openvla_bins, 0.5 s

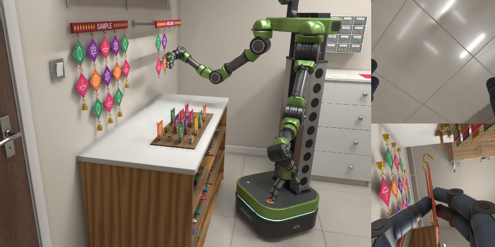R -136 -412 2252, -11 55 -83, 99 1 -13, 0, tips 0 -8 145, 12 7 146, -12 7 146. L 465 328 1494, -1 95 32, 93 -11 36, 126, tips 0 75 145, 12 -74 147, -12 -74 147. Base. Camera 1423, 1 -95 -32

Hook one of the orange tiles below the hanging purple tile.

134 128 154 128 128 128 39 128 115 129 128 141 129 128 141 129 128 128 128 128 128 128 255 128 128 128 128 128 128 128 128 128 128 128 128
